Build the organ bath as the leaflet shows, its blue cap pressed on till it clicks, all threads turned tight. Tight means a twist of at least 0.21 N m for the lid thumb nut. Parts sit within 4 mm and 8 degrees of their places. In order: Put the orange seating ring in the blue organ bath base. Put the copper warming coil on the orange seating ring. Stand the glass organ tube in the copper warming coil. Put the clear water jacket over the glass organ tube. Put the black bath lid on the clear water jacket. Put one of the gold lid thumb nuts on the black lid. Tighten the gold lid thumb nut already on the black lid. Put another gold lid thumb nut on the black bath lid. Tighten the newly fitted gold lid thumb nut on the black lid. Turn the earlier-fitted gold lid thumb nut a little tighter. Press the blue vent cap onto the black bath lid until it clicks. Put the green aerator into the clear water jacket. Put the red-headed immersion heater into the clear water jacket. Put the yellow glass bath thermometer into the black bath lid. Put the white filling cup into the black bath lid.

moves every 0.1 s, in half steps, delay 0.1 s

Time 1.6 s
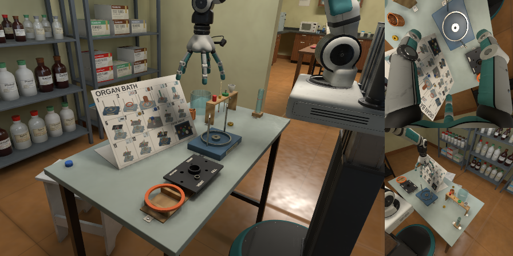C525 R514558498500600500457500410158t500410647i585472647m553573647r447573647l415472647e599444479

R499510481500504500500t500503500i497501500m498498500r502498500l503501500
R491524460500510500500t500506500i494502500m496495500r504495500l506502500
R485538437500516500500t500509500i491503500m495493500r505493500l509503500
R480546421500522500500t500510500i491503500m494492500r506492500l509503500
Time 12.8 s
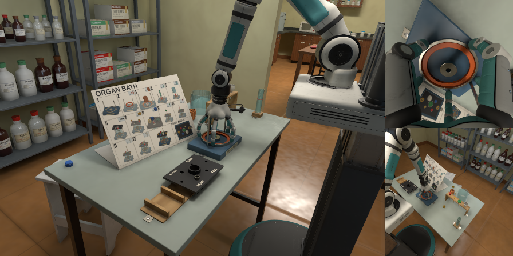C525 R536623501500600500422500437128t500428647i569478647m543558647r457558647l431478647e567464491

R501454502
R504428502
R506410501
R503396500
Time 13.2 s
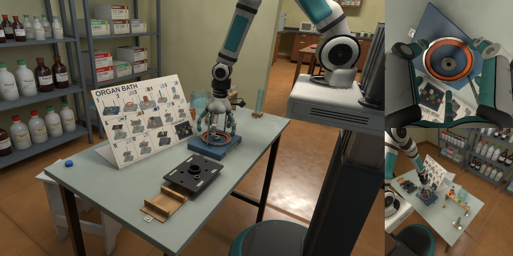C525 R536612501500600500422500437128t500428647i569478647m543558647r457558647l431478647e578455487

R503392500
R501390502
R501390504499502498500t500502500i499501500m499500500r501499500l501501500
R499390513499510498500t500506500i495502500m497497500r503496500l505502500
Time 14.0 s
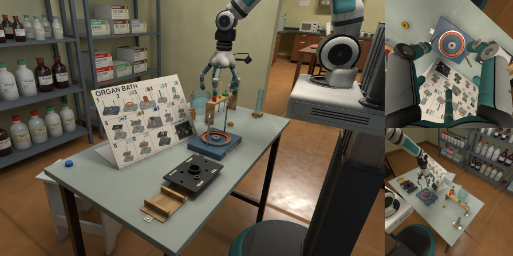C525 R534566510499600500411500454107t500439647i559481647m537550647r463550647l441481647e609441480

R487480605500544500500t500503500i489504500m493491500r507490500l511504500
R480496610500542500500t500504500i489504500m493491500r507490500l511504500
R474500609502542499500t500506500i489504500m493490500r507491500l511504500
R467502605502544499500t500508500i495501500m497496500r503496500l505501500
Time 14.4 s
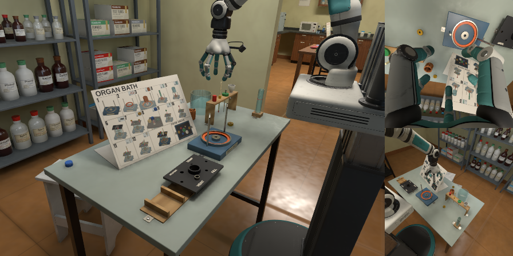C525 R530564533500600499401500485087t500444647i546485647m529540647r471539647l454485647e601444488

R460502602502544499500t500510500i495501500m497496500r503496500l505501500
R451502596501542502500t500503500i498500500r501499500l502500500
R446504593501542502500t500503499i492503498m495493498r505493498l508503498
R442516588503542500500t500502500i499501500m499498500r501499500l501501500
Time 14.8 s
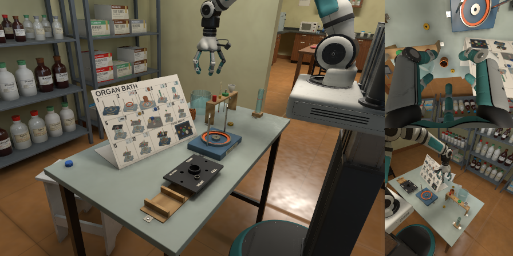C525 R521565552500600499401500513077t500451647i543486647m527537647r474536647l458486647e590452500

R442532581503542500500t500501500i499501500m499499500l501501500
R452560564501544502500t500505499i497501499m498497499r502497499l503501499
R465582547501542502500t500501500i502499500m501501500r499501500l498499500
R479598529501534502500t500501500i501500500m500500499r499500500l499500500
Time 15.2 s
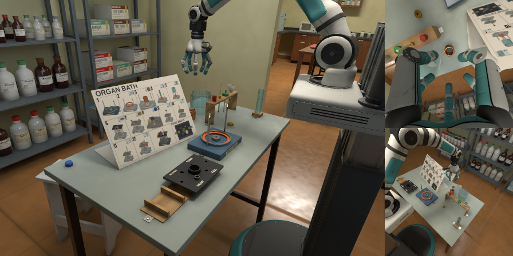C525 R509574567501600499410501544069t500454646i539487646m524533646r476533646l461487646e578465512

R490602514501524502500t500501501i503499501m502503501r498503501l497499501
R500598503501512502500
R502592499t500502500
R502588499
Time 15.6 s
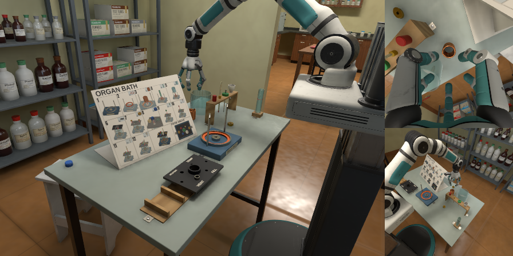C525 R507596571501600500418501557072t500455647i541487647m526536647r474535647l459487647e571476518

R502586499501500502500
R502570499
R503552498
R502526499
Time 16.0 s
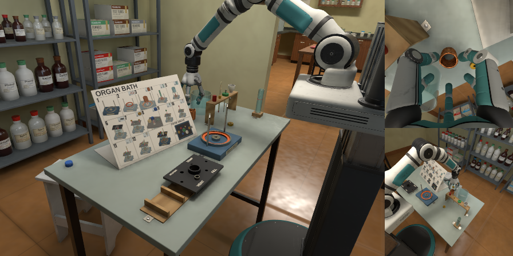C525 R507612571500600500418500557072t500456647i541487647m526536647r474535647l459487647e567484522

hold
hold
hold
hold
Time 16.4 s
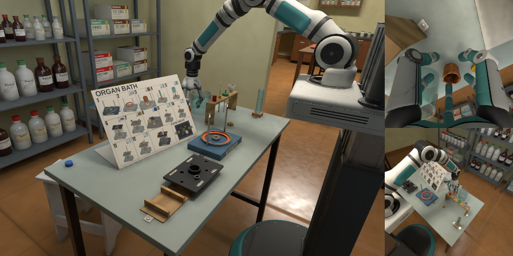C525 R507615571500600500418500557072t500456647i541487647m526536647r474535647l459487647e566485522

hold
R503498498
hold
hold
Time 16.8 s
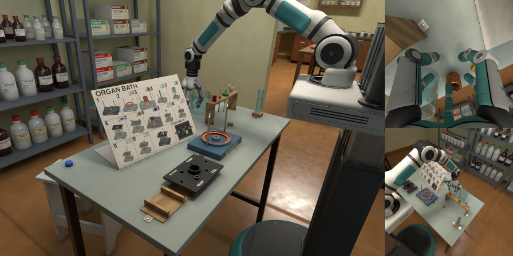C525 R507615570500600500418500557072t500456647i541487647m526536647r474535647l459487647e566484522

hold
R496480508500492500500t500502500i498500500m498498500r501498500l502500500
R489462515500482500500t500505499i493502498m495494498r504494498l507502498
R481446526500478500500t500501500i498500500m499498500r501499500l502500500
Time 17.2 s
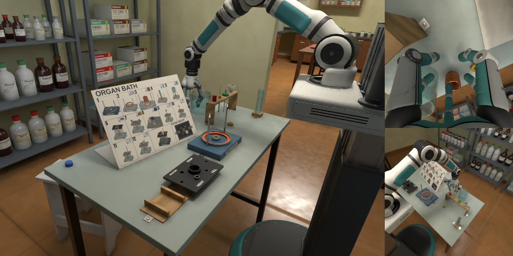C525 R506611572500600500414500552068t500458647i540487646m525534647r475534646l460487646e567484522

R474444533500480500500
R464464546500480500500i503499501l497499501
R458496552500478500500
R463530548500478500500i501500500l499500500
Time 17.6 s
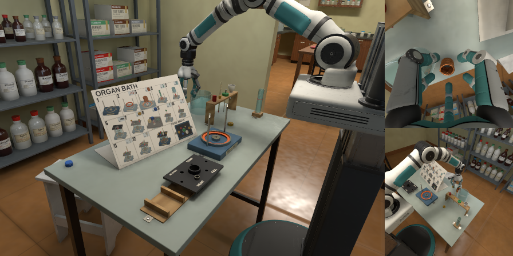C525 R498604581500600500407500537067t500458647i540487647m524533647r476534647l461487647e565489524

R472550540500480500500
R481550526501480502500
R489536515501480502500
R496518508501488502500
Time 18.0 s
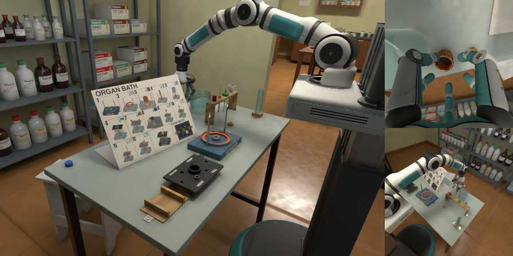C525 R493614587500600500403500523068t500458647i540487646m525533647r476534647l460487647e562503528

hold
hold
hold
R506508501506500488500
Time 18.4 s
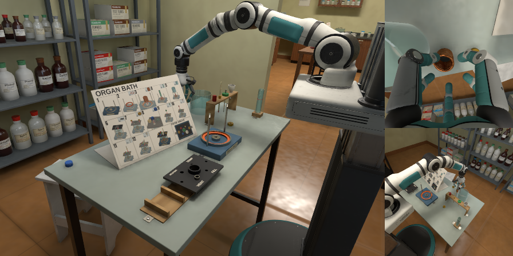C525 R493615588500600500402500521068t500458647i540487646m525533647r476534647l460487647e561504529

R508520501511500475500
R509530499514500468500
R507530500515500470500
R508528501510500480500
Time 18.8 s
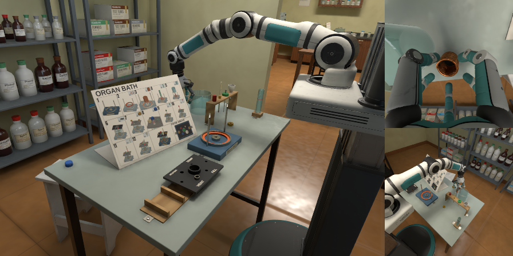C525 R495620589520598509404518522068t500458647i540487646m525533647r476534647l460487647e556517526

R507522500t500502500i499501500m499498500r501498500l501501500
R507518500t500505500i496501500m497497500r502496500l504501500
R504514499t500504499i495502499m496496499r503496499l505502499
R503508500t500501500i499500500m499499500r501499500l501500500
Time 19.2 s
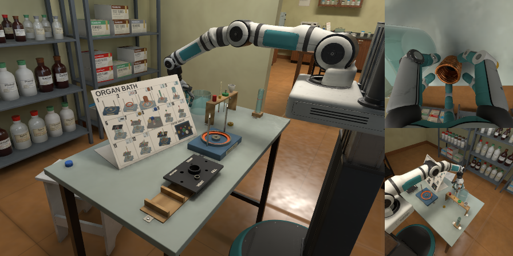C525 R496625589523597511405521522061t500461646i537488646m522531647r477531647l463488646e555522526

Rt500501500i500500501m500499500l501500500
R500498497496500508500t500504500i495502499m497495499r503495499l505502499
R497498495493500517500t500501500i499500500m500499500r500499500l501500500
R495496496492500523500t500502499i496501499m498497499r502497499l504501499
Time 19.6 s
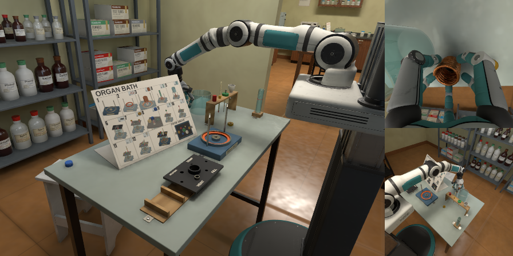C525 R495626588518598508404516522055t500464646i534489646m521528646r479529646l466489646e557519527

R495496496490500524500t500499501i501499501m501502501r499502501l499500501
R493496497489500523500l499500501
R495498496491500519500t500500501i500500501m500500501r500500501l500500501
R500498497494500512500i496502500m497496500r503496500l504501500
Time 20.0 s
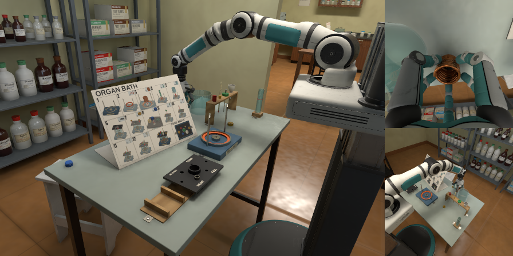C525 R493626588502600501402502521058t500462647i535488647m521529647r478530647l465488647e560512529

R504496499i492503500r505493500l508503500
R506498501i494502500m497495500r503496500l506502500
Ri499500500m497496500r500499500l501500500
Rt500504499i495502498m498497499r503496498l505502498
Rt500508498i489504496m494492496r506491496l511504496
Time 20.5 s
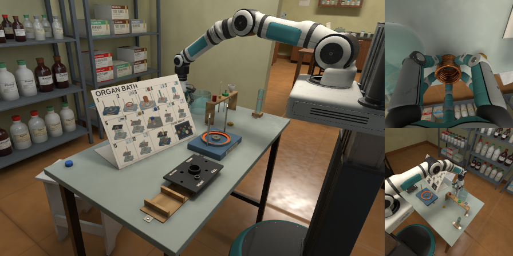C525 R493625588500600500402500521050t500464647i532490647m519525647r481526647l468489647e560511530

Rt500512496i484505493m491488493r510487493l517506493
Rt500511496i483505493m490487493r510486493l517506493
R502496499
R502478499i483505493
R502456499
R500428500
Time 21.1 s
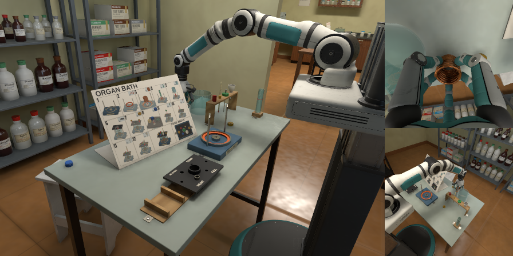C525 R494623588500600500402500521048t500466647i531490647m518525646r482526646l469490647e561508529

R502410499
R505396497
R510392493
R520394483500498500500
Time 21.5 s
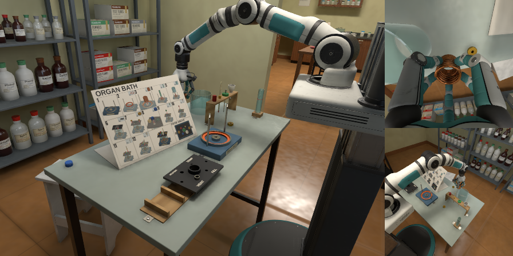C525 R494604587500600500402500521048t500466647i531490647m518525646r482526646l469490647e564494526

R532402472500496500500
R549414458500494500500
R562430446499494498500
R572452436499494498500
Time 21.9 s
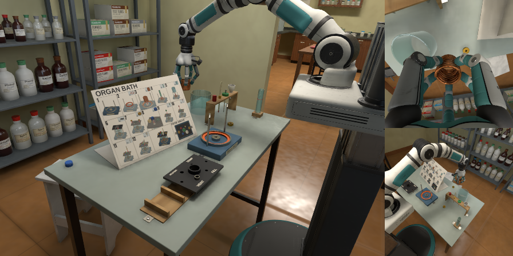C525 R502585580499600501402499518048t500466647i531490647m518525646r482526646l469490647e573474519

R576468431499494498500
R578478427499494498500
R575484422499494498500
R570486416499492498500
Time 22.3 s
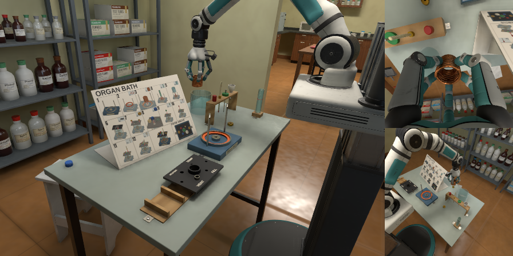C525 R518578566500600501401500514048t500466647i531490647m518525646r482526646l469490647e584458508

R561486410499492498500
R552484404500494500500
R544484403500494500500
R534486400497494500500
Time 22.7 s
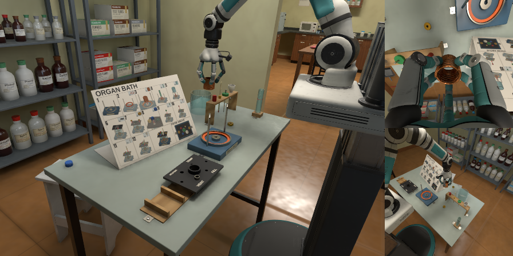C525 R530576546499600501400499509048t500466647i531490647m518525646r482526646l469490647e595448496

R525488397497494500500
R516490395499492498500
R511494394499492498500
R509510395497494500500
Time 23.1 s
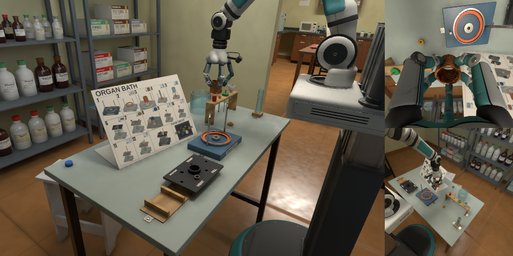C525 R534574521500600501400500503048t500466647i531490647m518525646r482526646l469490647e602443485

R508528401498494501500m491488494l517507493
R505554418498494501500
R503578439
R503594466
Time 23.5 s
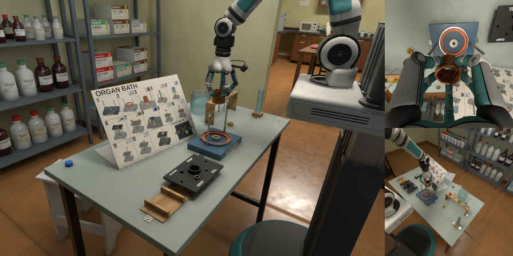C525 R535582504500600501400500499048t500466646i531490647m518525646r482526646l469490647e598444482

R503596483
R502592496
R503584500
R504568502
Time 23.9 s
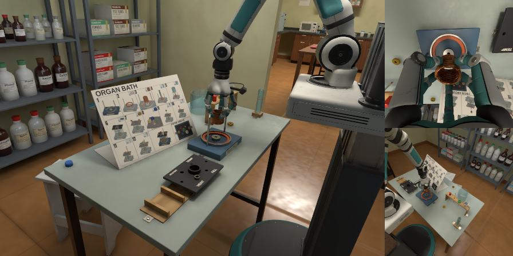C525 R535603501500600500400500499048t500466646i531490647m518525646r482526646l469490647e581452486

R503550500
R503524500
R503506500
hold
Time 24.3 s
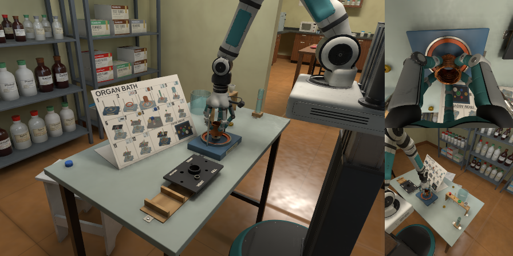C525 R535612501500600500400500499048t500466646i531490647m518525646r482526646l469490647e576456488

hold
hold
R501502502
R501506502
R501506502
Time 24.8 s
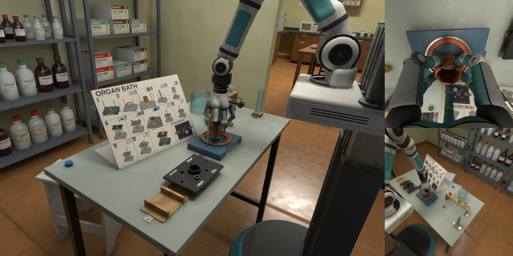C525 R535613501500600500400500499048t500466646i531490647m518525646r482526646l469490647e575457488

R503506500
R503506500
R503508500
R501508502
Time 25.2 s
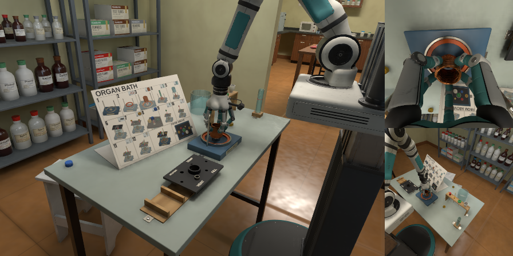C525 R535615501500600500400500499048t500466646i531490647m518525646r482526646l469490647e573458489

R503508500
R503506500
R503506500
R503506500
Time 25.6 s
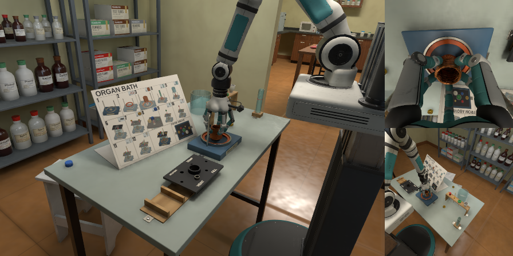C525 R535617501500600500400500499048t500466646i531490647m518525646r482526646l469490647e572460489

R503506500
hold
hold
hold
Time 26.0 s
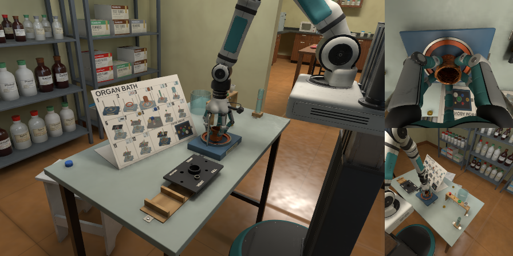C525 R535618501500600500400500499048t500466646i531490647m518525646r482526646l469490647e571460490

Rt500505498i491503497m496494497r504493497l508504497
Rt500501500i499500500m500499500r500499500l501500500
Rt500499500i501500500m500501500r500501500l499500500
hold
Rt500499500i501500500m500501500r500500499l499500500
Rt500499500i501499500m501501500r499500500
Rt500495500i505498500m503504500r497504500l495498500
Rt500494500i506497500m505506500r495506500l494498500
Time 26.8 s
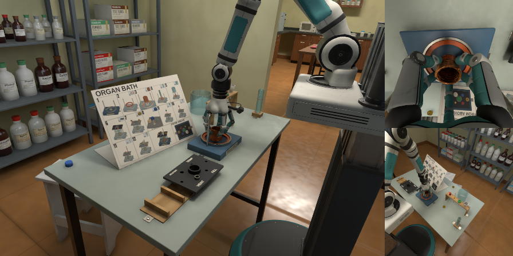C525 R535618501500600500400500499054t500463647i534490647m520527647r480528647l466489647e571460490

Rt500496500r496505500l496498500
Rt500499500m502503500r498502500
Rt500501500i501500499l500500499
Ri500500499
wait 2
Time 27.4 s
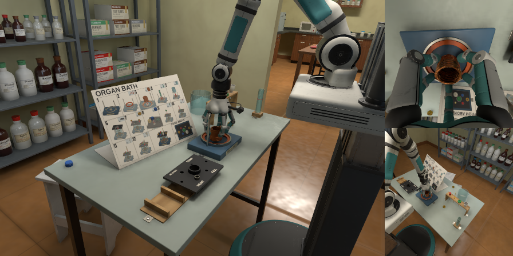C525 R535618501500600500400500499064t500460647i538488646m523532647r477532647l462488647e571460490

R503478500
R503456500
R503430500
R501412502
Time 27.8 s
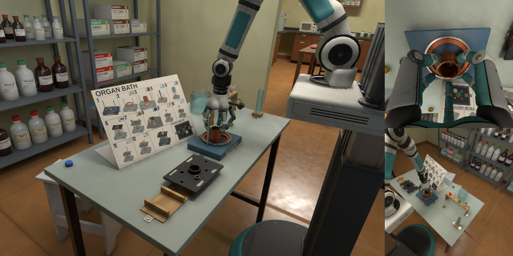C525 R535610501499600500400499499064t500460647i538488646m523532647r477532647l462488646e578455487

R501400502
R506398505t500502500i499500500m498498500r501498500l501501500
R523410528t500506500i496501500m497495500r503496500l504502500
R542430556m497495500r503496500
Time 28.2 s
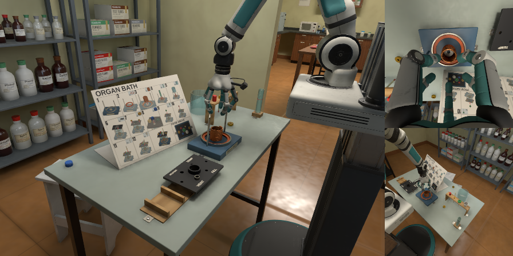C525 R537589503499600500400499499060t500462647i537488646m522531647r478531647l463488646e596445483

R556456575t500506500i496502500m497495500r503496500l504501500
R562476584i496502500r503496500l505501500
R565490588i496502500
R567496590t500504499i496501499m497495498r503496499l504501499
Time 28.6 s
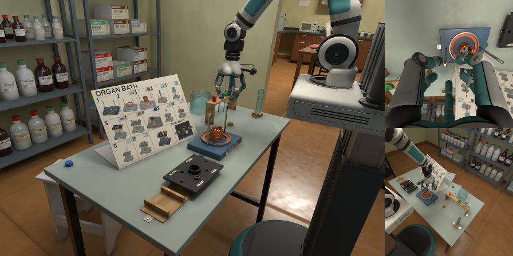C525 R551582522499600499400499499048t500468647i532490646m519526647r481526647l469490646e606442485

R567498590t500501500i498500500m500500499r500499500l501500500
R567500590
R567502590r499501500
R567502590t500499500
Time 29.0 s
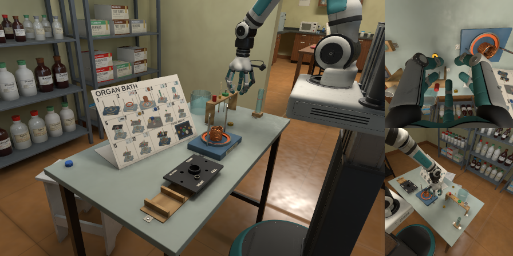C525 R563582538499600499400499499047t500469647i531490646m519526646r481525647l469490646e609443490

R565504588
R565504588
R567504590
R567504590
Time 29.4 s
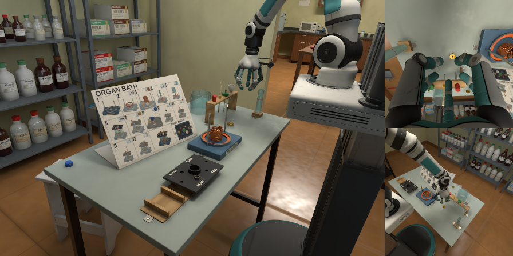C525 R577583557499600499400499499048t500468647i531490646m519526646r481526646l469490646e611444499

R567504590
R565504588
R565506588
R567510587
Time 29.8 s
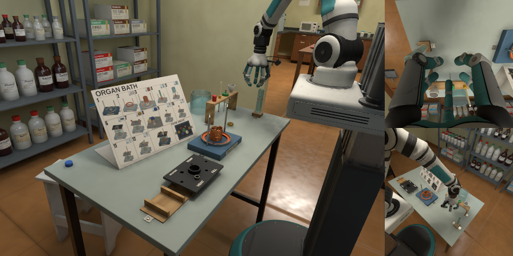C525 R592584579499600499400499499048t500468647i531490646m519526646r481526646l469490646e614448509

R565514584
R558518579
R542524556
R525526531
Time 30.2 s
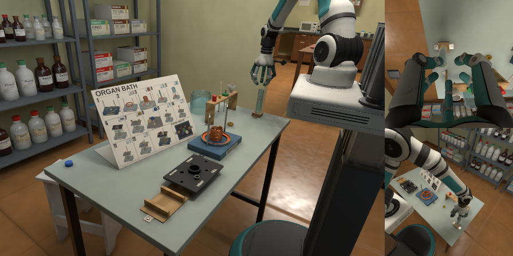C525 R602588592499600499400499499048t500468647i531490646m519526646r481526646l469490646e617454521

R511516512
hold
hold
hold
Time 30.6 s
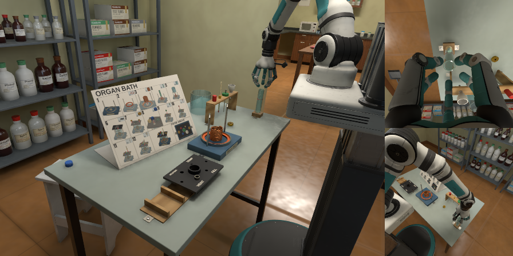C525 R604590594500600500400500499048t500468647i531490646m519526646r481526646l469490646e617455523

hold
hold
R498500497
hold
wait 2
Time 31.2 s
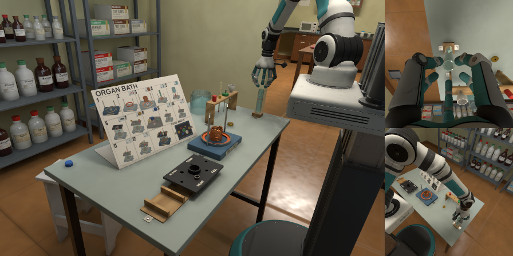C525 R603590594500600500400500499048t500468647i531490646m519526646r481526646l469490646e617455523

R503516498
R503534498
R502544499
R500544500t500502500i499501500r501499500l501501500
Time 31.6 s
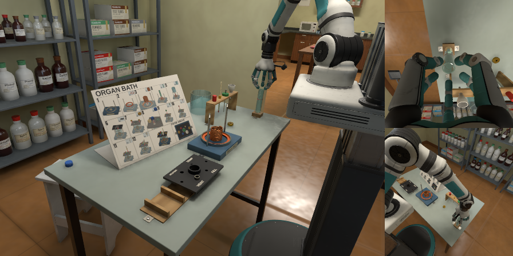C525 R604595594500600500400500499048t500468647i531490646m519526646r481526646l469490646e616458526

R500538497t500505500i496502500m497497500r503496500l505502500
R500526497t500509500i492503500m495494500r505494500l508503500
R500512497t500511500i490503500m494491500r506492500l510503500
Rt500505500i489503500m494491500r506492500l510503500
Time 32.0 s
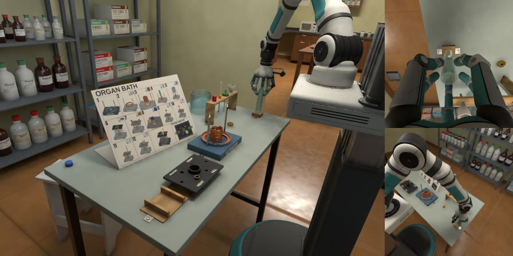C525 R603602594500600500400500499038t500474647i526492647m516523646r484522647l474492647e615461530

Rt500505500i495501500m497496500r503496500l505501500
Rt500501500i499500500m499500500r501499500l503501500
Rt500506497i494502496m497496497r504496496l505502496
Rt500509495i488504493m493491494r508490493l511504493
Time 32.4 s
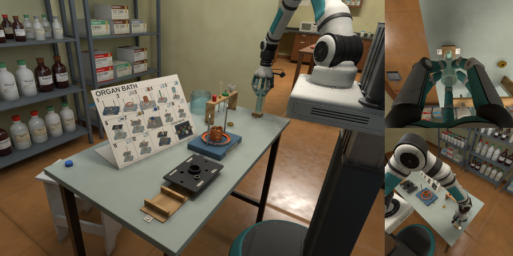C525 R603602594500600500400500499029t500479647i522493647m514519647r486518647l480493647e615461530

R502496499i489504494r507491494l510503494
R502478499l508502496
R499456496t500507497m494492495
R487436482
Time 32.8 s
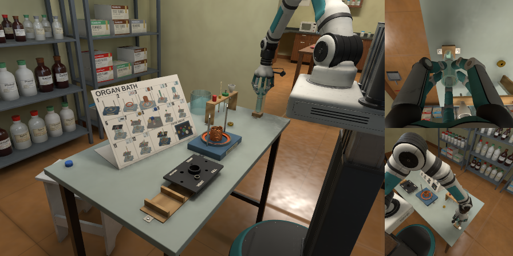C525 R603598594500600500400500499027t500480646i521494646m513518646r487518646l481494646e616459527

R474426464i489503495m494491495r507491495l509503496
R461430442t500509496i488504494m493490494r508490494l510503495
R449440426t500510495i486504493m492489493r509489493l512504494
R442448419t500511495m491488493
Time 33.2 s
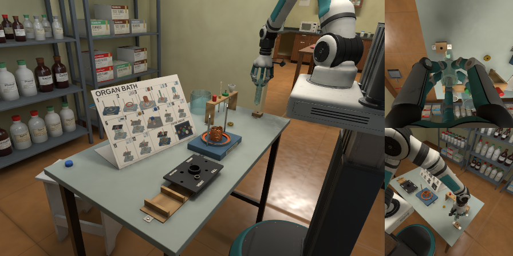C525 R595584583500600501400500499027t500480646i521494646m513518646r487517646l481494646e615450513

R441452417
R440454415r510489493
R440456415
R441458414
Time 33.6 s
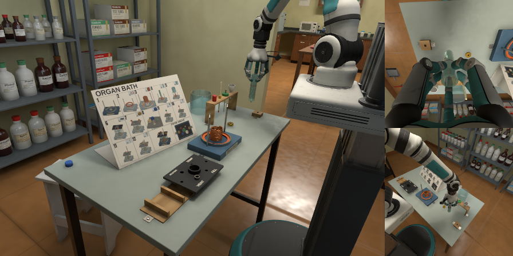C525 R582575565500600501400500499026t500480646i521494646m513518646r487517646l481494646e614443497

R440458412
R439458414
R438458416
R438458416
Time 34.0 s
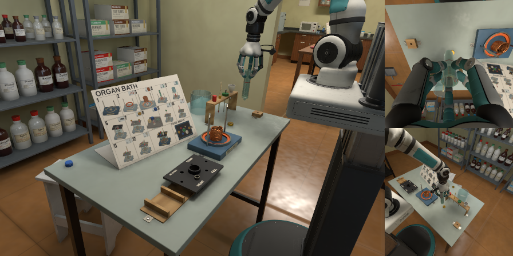C525 R569566547500600501400500499026t500480646i521494646m513518646r487517646l481494646e618440483

R440458415
R440458415
R438458416498498501500
R437464415
